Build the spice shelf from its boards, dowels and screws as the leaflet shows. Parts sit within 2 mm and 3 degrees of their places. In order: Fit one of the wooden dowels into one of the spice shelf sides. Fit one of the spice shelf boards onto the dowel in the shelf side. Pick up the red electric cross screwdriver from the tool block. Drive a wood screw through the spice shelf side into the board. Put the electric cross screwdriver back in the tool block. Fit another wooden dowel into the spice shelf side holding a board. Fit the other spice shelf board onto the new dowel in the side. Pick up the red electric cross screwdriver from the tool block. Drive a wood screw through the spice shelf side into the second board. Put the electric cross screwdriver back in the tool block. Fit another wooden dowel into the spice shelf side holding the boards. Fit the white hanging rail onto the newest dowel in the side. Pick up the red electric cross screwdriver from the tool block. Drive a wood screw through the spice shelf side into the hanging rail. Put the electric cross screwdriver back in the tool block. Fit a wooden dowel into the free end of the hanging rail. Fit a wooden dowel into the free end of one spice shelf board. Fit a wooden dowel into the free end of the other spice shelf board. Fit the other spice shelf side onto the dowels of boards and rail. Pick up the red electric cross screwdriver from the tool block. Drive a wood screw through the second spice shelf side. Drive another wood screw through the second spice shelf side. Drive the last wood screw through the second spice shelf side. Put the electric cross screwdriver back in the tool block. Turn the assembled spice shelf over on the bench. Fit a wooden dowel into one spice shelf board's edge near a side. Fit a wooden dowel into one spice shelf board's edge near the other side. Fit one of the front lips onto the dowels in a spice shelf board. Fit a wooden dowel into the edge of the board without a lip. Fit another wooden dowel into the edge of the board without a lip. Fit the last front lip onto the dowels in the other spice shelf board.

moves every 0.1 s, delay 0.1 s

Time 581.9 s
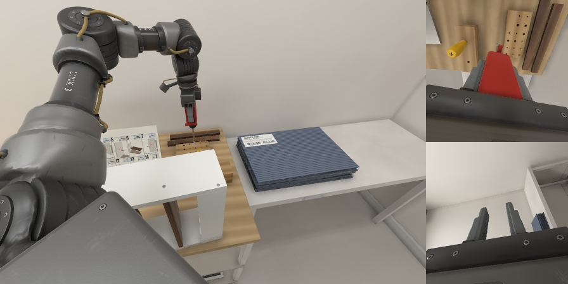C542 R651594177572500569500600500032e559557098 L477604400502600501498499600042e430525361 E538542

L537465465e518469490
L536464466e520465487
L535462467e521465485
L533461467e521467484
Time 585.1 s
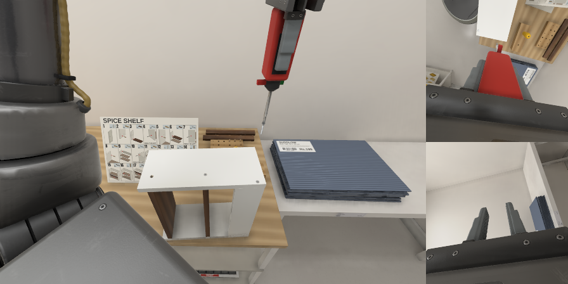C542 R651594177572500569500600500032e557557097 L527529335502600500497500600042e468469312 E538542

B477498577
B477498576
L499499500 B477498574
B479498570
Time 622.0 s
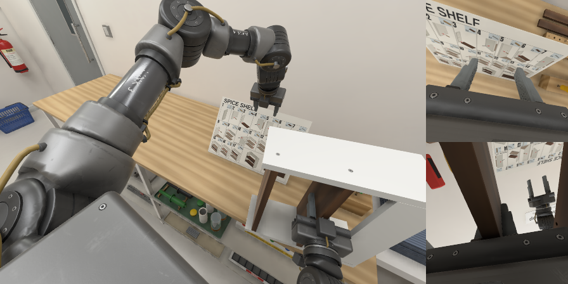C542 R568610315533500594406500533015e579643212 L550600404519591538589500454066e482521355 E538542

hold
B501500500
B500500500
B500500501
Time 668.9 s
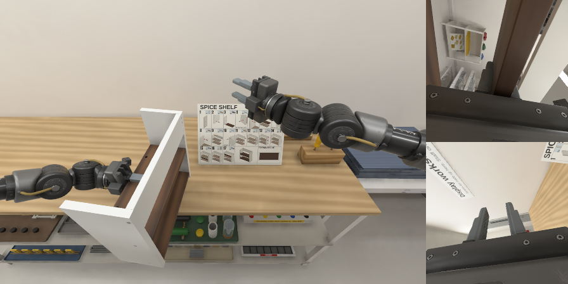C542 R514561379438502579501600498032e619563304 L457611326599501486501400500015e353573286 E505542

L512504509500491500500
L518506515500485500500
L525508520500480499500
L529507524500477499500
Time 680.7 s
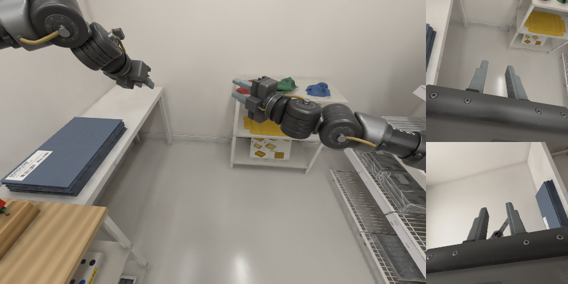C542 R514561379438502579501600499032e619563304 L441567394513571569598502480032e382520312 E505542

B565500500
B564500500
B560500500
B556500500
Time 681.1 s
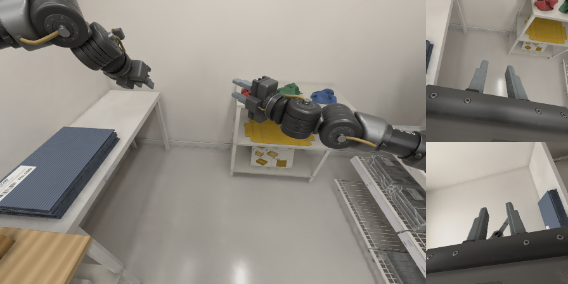C542 R514561379438502579501600499032e618563301 L441567394513571569598502480032e382520308 E505542

B550500500
B543500500
B537500500
B530500500
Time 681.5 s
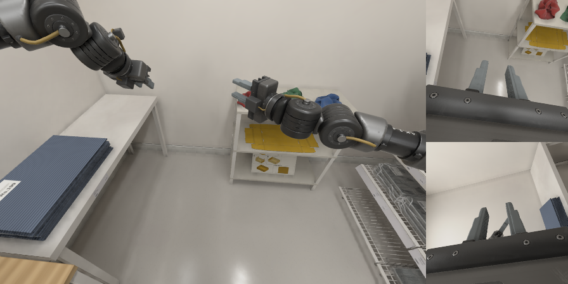C542 R514561379438502579501600498032e619563304 L441567394513571569598502480032e382520311 E505542

B523500500
B515500500
hold
B502500503
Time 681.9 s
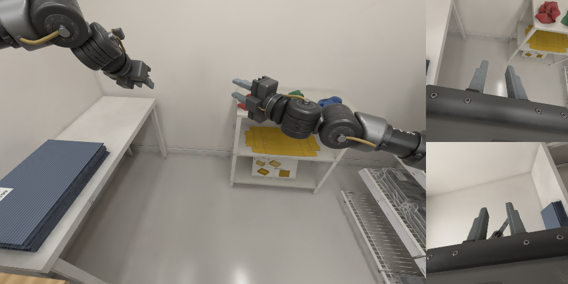C542 R514561379438502579501600498032e619563303 L441567394513571569598502479032e382520310 E505542

B502500509
B503500517
B505500525
R498502503 L498502502 B507500533
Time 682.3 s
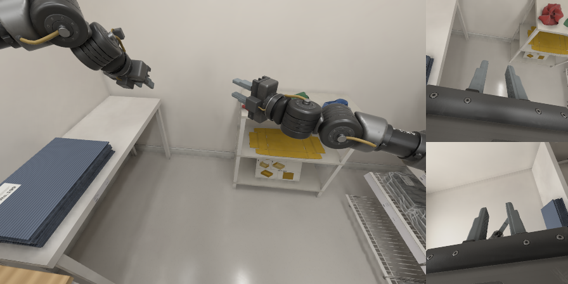C542 R514560379438501579501600499032e619564304 L441566394513571569598502480032e383520313 E505542

L497501501 B509500540
B510500546
R498499498 B511500553
B512501558
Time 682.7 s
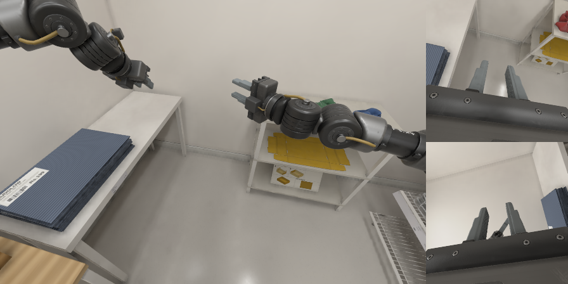C542 R513561379438502579501600499032e620564301 L441567394513571569598502480032e384520313 E505542

B514501564
R499500501 L498501500 B515501568
R499500501 B516501572
B516501575
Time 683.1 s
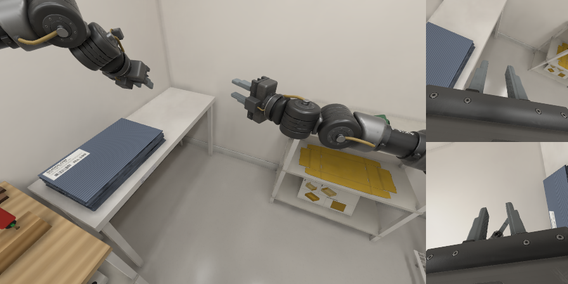C542 R513561379438502579501600499032e618564304 L440567394513571569598502480032e381520311 E505542

B517501579
B518501582
B518501584
R499500500 B518501584
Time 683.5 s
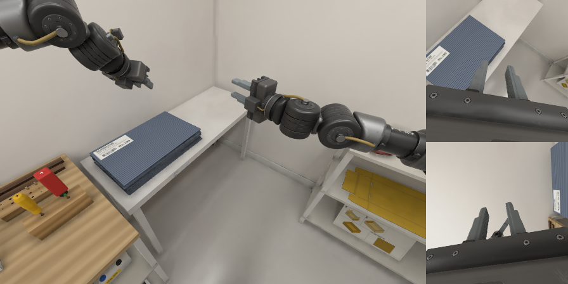C542 R513561379438502579501600499032e618564305 L440567394513571569598502479032e381520311 E505542

B519502585
B518502584
B518501582
B517501579
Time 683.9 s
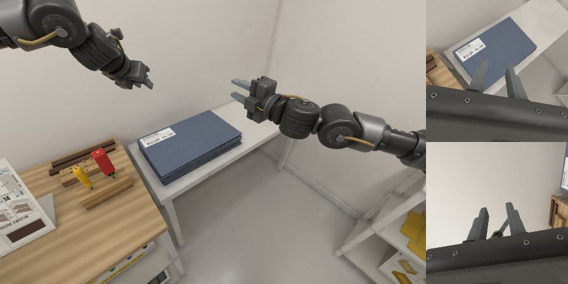C542 R513561379438502579501600499032e618564304 L440567394513571569598502479032e382520311 E505542

B517501578
B516501575
B516501571
B515501566
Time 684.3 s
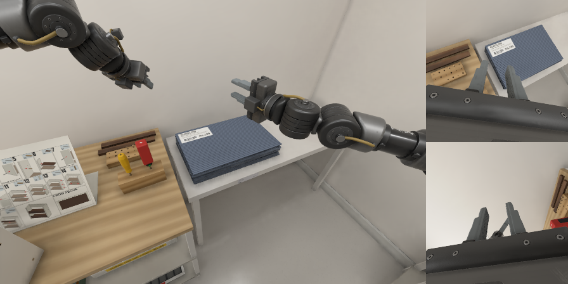C542 R513561379438502579501600499032e620564301 L440567394513571569598502479032e384520313 E505542

B513501561
R501500499 L501499499 B511501554
R502499498 B511501548
L502499499 B510501541
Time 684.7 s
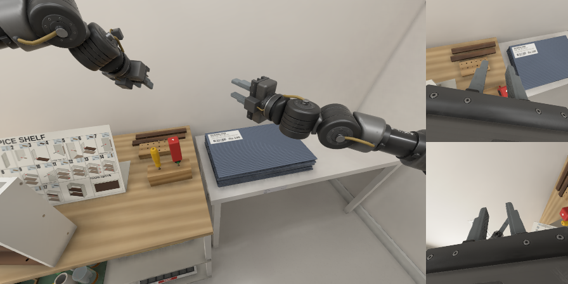C542 R513561379438502579501600499032e620564302 L441567394513571569598502479032e384520312 E505542

B508501535
B506501528
R501500499 B504501521
L501499499 B503501513
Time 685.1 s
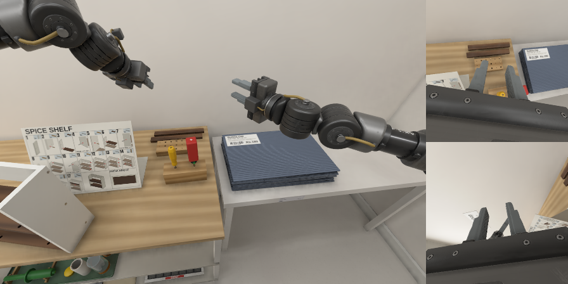C542 R513561379438502579501600499032e619564303 L441567394513571569598502479032e383520312 E505542

R502499498 L502498499 B501500505
hold
hold
hold
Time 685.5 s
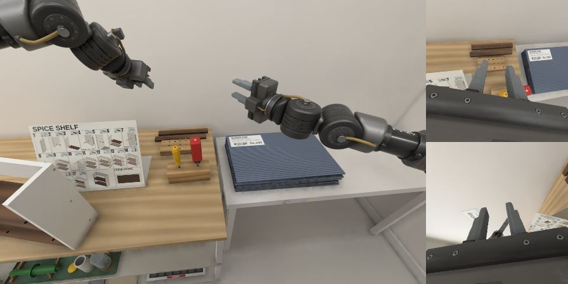C542 R513561379438502579501600499032e618564304 L441566394513571569598502479032e382520312 E505542

hold
hold
R500502500 L500502500
R501507500e500508500 L501507500e500508500
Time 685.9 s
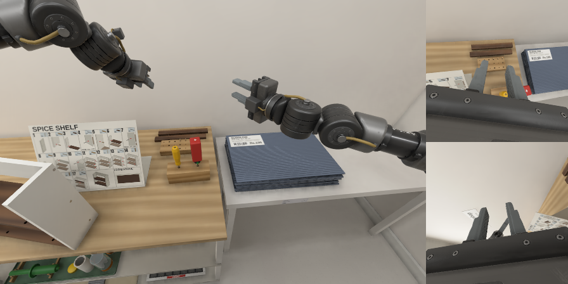C542 R514561379438502579501600499032e619564304 L441567394513571569598502480032e382520312 E505542

R501516500e500516500 L501516500e500517500
R500524500e500523500 L500524500e500523500
R499527500e500526500 L499527500e499525500
R499528500e500527500 L499527500e499526500
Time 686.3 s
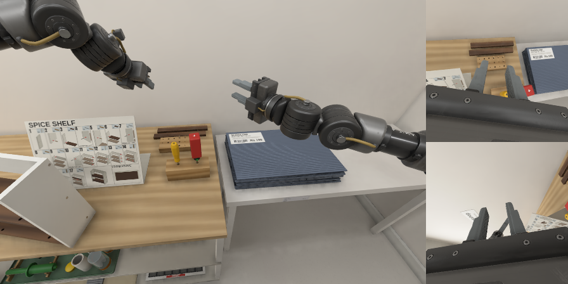C542 R514562379438502579501600499032e619563304 L441567394513571569598502480032e382519312 E505542

R500525500e500526500 L500525500e500525500
R500520499e500521500 L501520500e501522500
R501512499e500513500 L501512499e501515499
hold
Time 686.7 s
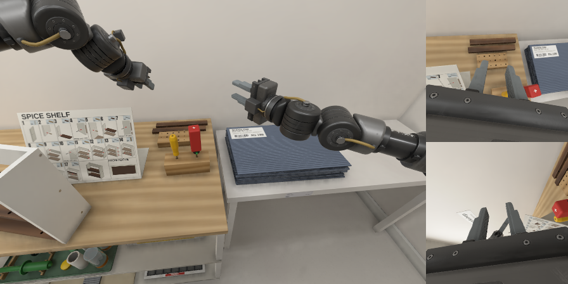C542 R513562379438502579501600499032e619563304 L441567394513571569598502479032e382520312 E505542

hold
hold
hold
hold
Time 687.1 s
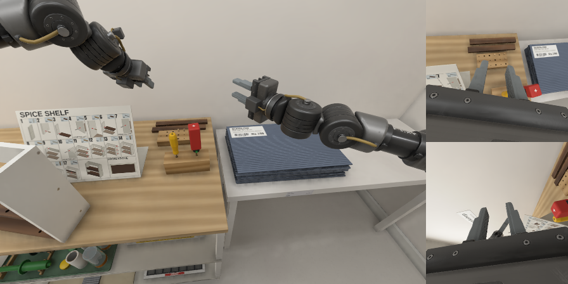C542 R514561379438502579501600499032e619563304 L441566394513571569598502480032e382520312 E505542

E502500
E519500
E548500
E582500
E606500
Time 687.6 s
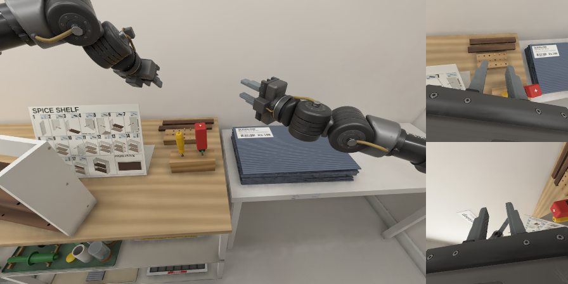C542 R531561376448502585501600499032e627563290 L460566399521571567595502468032e392520324 E512542

E614500
E603500
E574500
hold
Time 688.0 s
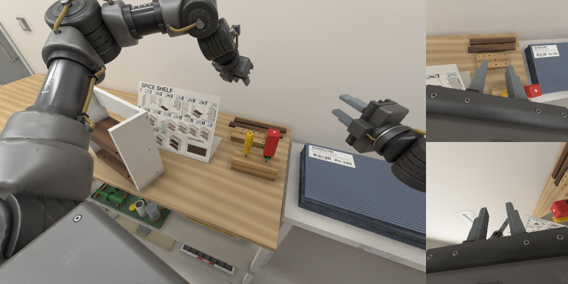C542 R587561350487502599500600498032e640563232 L533566400547571553574502433032e440520359 E535542

hold
hold
hold
hold
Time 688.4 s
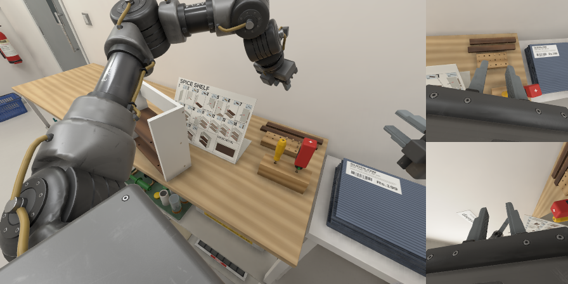C542 R603561336501502600500600498032e639563212 L556566393553571546564502423032e459520365 E544542

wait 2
L504506501499500500490
L510514502498501501500
L519526504496502501500
L526536506494502501500
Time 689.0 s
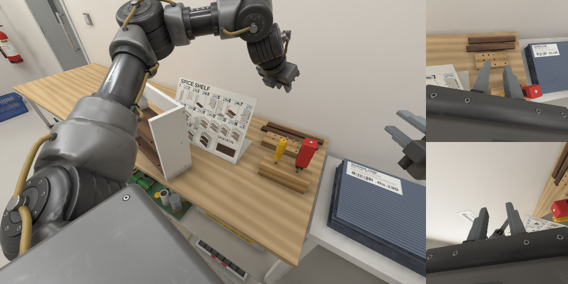C542 R604561336501502600500600498032e640563212 L559570394553572544563501422022e461521366 E544542

L530545508493502501500
R500500501 L531549510493503501500
L530550510494503500500
L528548511496503499500
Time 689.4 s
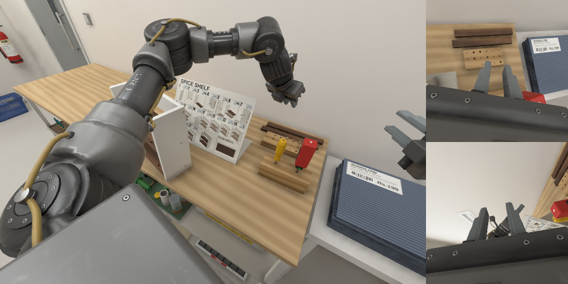C542 R603561336501502600500600498032e639563212 L571588397553577535560494420022e472531367 E544542

L527548511498504499500
L526548512499504499500
L526549511500505498500e526529495
L525550511501507498500e527530493
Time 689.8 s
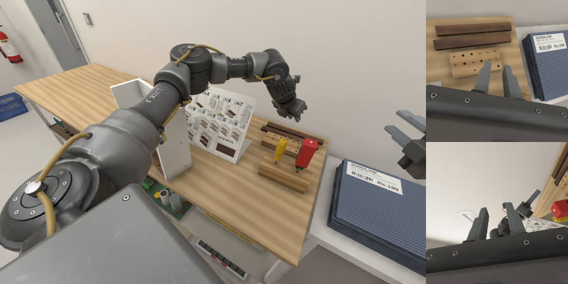C542 R603561336501502600500600498032e639563212 L582608402556578529556491418022e483543367 E544542

L526552510504509498500e528536491
L527553509506510497500
L526550505507512497500
L524544502508512497500
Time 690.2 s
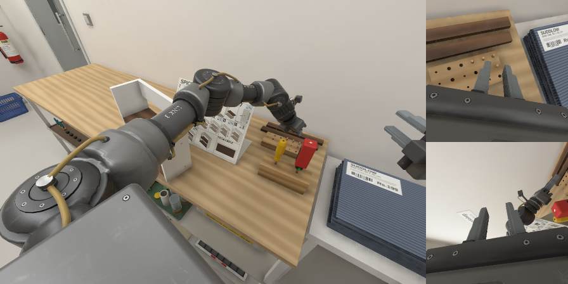C542 R603561336501502600500600498032e639564212 L594632406562575525543494410022e498562361 E544542

L519531500508511497500
L513521499506508498500
L506509500
L502503499
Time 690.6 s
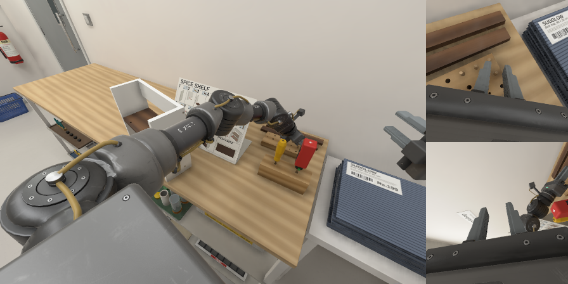C542 R603561336501502600500600498032e639564212 L600642406566571523532501405022e504571356 E544542

hold
hold
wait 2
L500502500
L500506500
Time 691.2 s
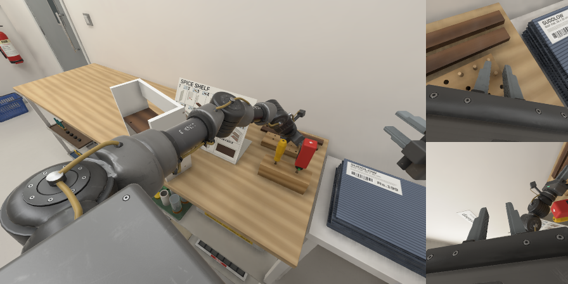C542 R603561336501502600500600498032e639564212 L600642406567571523532501405022e504571356 E544542

L500511499
L500513499
L500511500
L500508501500500499500
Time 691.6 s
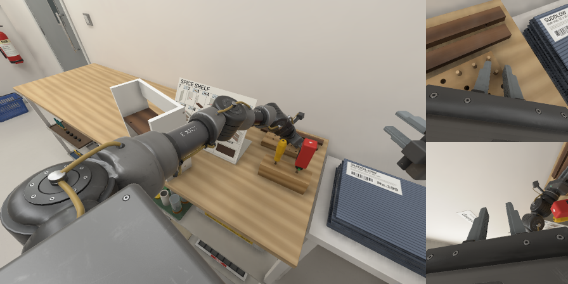C542 R603561336501502600500600498032e639564212 L600646405567571523532501405022e506574354 E544542

hold
hold
L500499500
L500500500500500500478
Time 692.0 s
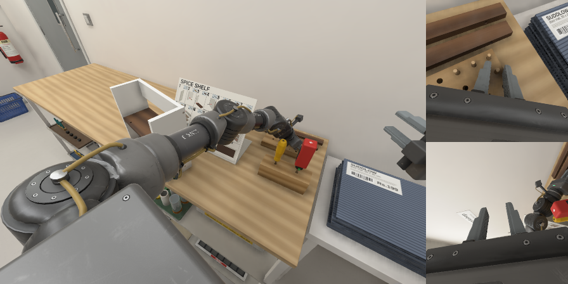C542 R603561336501502600500600498032e639564212 L600648406567570523532500405022e506576354 E544542

hold
hold
hold
hold
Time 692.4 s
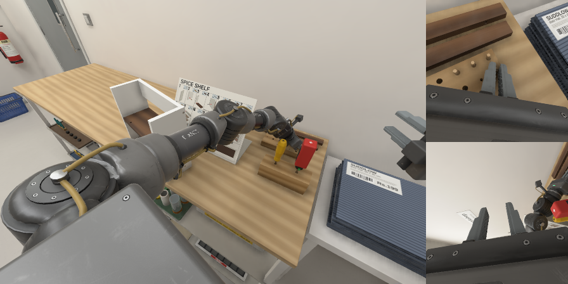C542 R603561336501502600500600498032e639564212 L600648406567570523532500405007e506576354 E544542

hold
hold
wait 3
L499500500
hold
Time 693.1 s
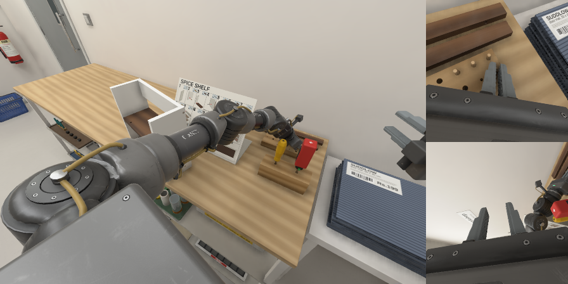C542 R603561336501502600500600498032e639564212 L600648406567570523532500405006e506576354 E544542

hold
L499497500
L499492500
L500483500
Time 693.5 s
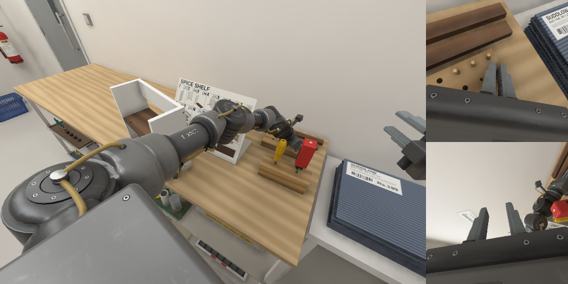C542 R603561336501502600500600498032e639564212 L600647406567570523532500405006e505575354 E544542

L500477500
L500472499499500500500
L499470499498499500500
L498468499498498499500
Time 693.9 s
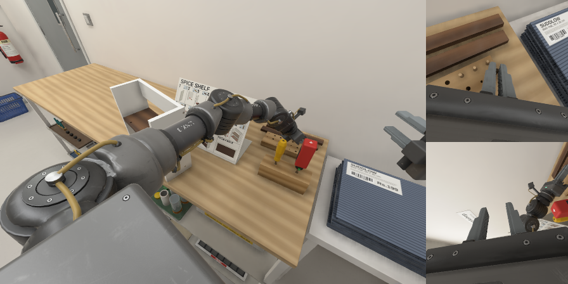C542 R603561336501502600500600498032e639564212 L600636406567571523532499405006e502567358 E544542

L496467499498498498500
L493460500499498498500
L490450501
L486442501
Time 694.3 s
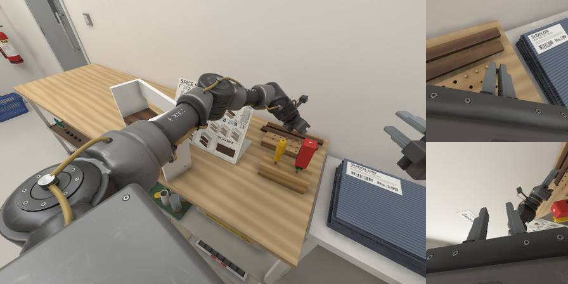C542 R603561336501502600500600498032e639564212 L598623405568569524535497406006e497560361 E544542

L482438501499500500500
L478437502
L474438503
L471440504
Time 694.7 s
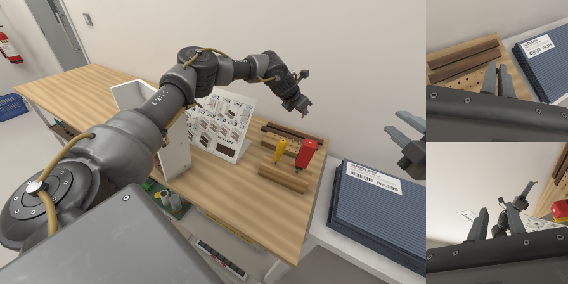C542 R603561336501502600500600498032e639564212 L590598406568569524536497407006e487545366 E544542

L469442505
L470444505e473465498
L471445504
L473445504
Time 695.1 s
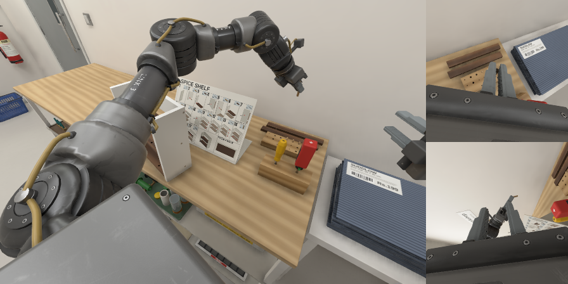C542 R604561336501502600500600498032e639564212 L577572408568569524535497407006e473527366 E544542

L476446503
L483457503
L490470502
L496485500
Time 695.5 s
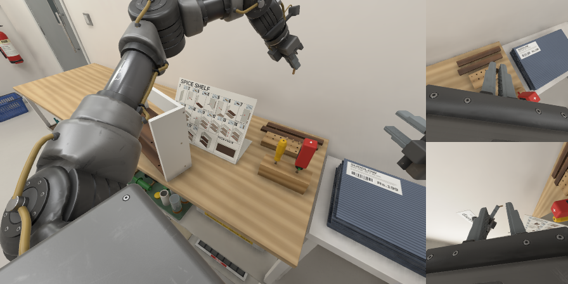C542 R604561336501502600500600498032e640564213 L569555410568569523535497406006e468519364 E544542

hold
L500500500
hold
hold
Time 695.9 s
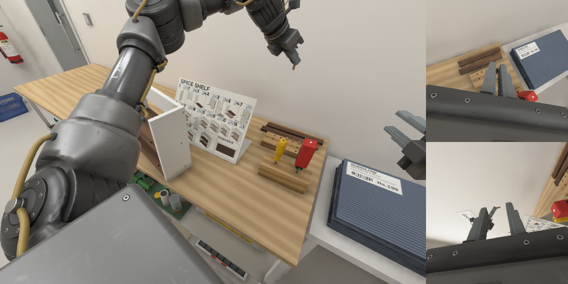C542 R603561336501502600500600498032e639564212 L569552410568569523535497406006e468517363 E544542

B500500503
B500500512
B500500525
L497500502 B500500537
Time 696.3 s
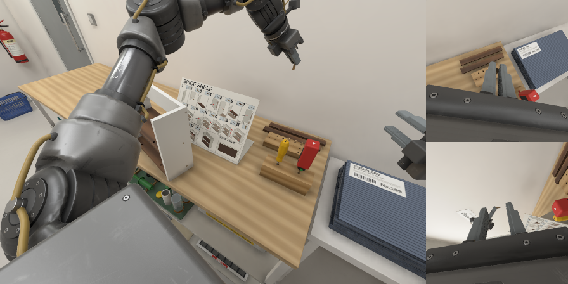C542 R603561336501502600500600498032e639564213 L569553410568570523535497406006e468517364 E544542

R497500502 B500500549
B500500558
R498499501 B500500565
R499499500 L499499499 B500500571
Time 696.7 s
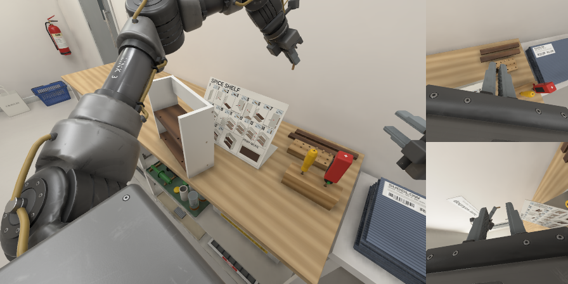C542 R603561336501502600500600498032e639564209 L568553410568569523535497407006e471517363 E544542

R499499500 L499499499 B500500576
B500500576
B500500575
B500500572
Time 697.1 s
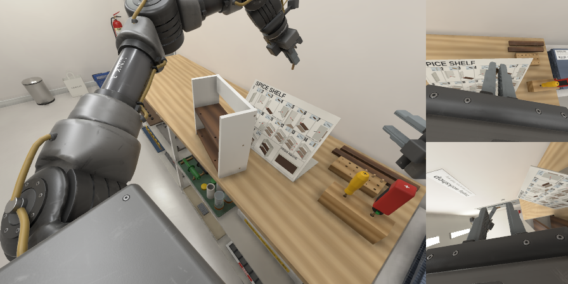C542 R603561337501502600500600498032e639564213 L568553410568569523535496406006e468517363 E544542

B500500566
R501500498 B500500559
B500500550
R501500498 B500500538
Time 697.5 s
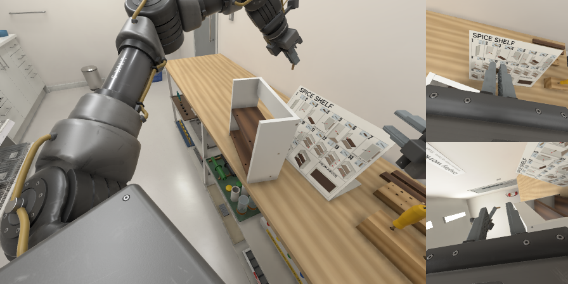C542 R603561337501502600500600498032e639564210 L568553410568569523535496406006e470517363 E544542

L502500499 B500500526
R502500498 B500500513
R503500498 L504500497
hold
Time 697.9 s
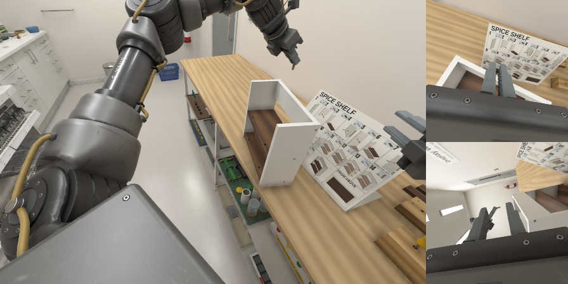C542 R604561336501502600500600498032e640564212 L569553410568569523535496406006e468517363 E544542

hold
hold
hold
E497500
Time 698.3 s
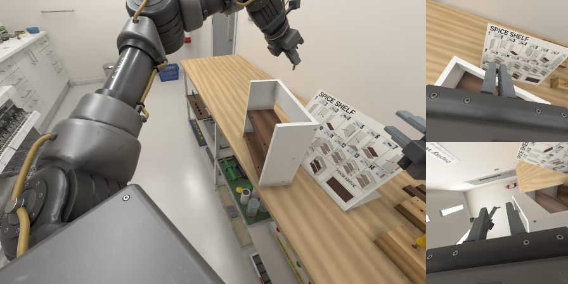C542 R604561336501502600500600498032e639564212 L569553409568569523535497406006e468517363 E544542

E480500
E450500
E415500
E388500
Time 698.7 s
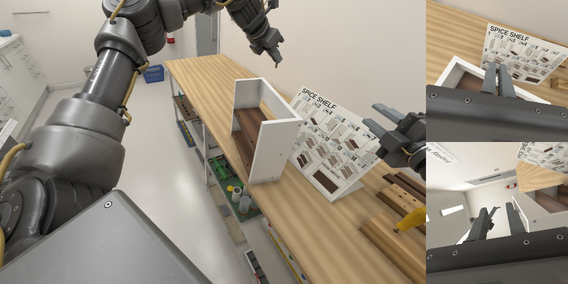C542 R584561353484502599500600498032e640564237 L537553419563569535551497414006e446517356 E534542

E376500
E381500
E403500
E439500
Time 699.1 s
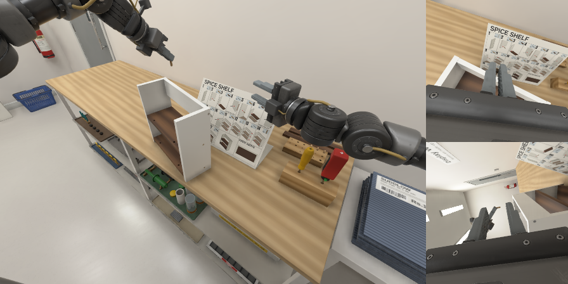C542 R513561379438502578501600499032e618564305 L440553414538569561586497449006e390517315 E505542

hold
hold
hold
hold
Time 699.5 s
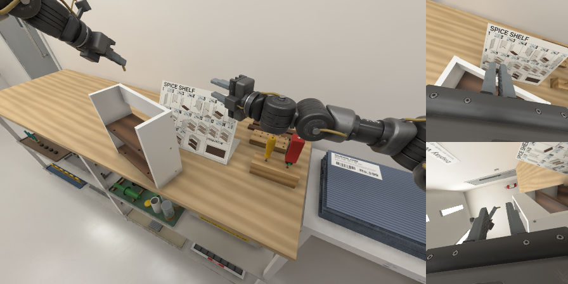C542 R497561380430502571501600499032e610564317 L420553407532569565591497459006e382517303 E499542

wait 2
L498508498
L494517495500501500500
L487531491500502500500
L481540487500503501500
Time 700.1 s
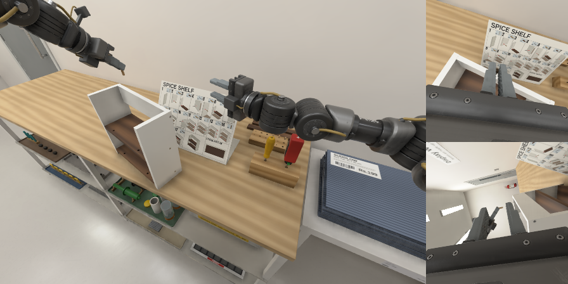C542 R497561380430502571501600499032e609564317 L419557406532569564591497458006e379519302 E499542

L476546483500503501500
L473546480500503500500
L472544479500503500500
L473542479500503500500
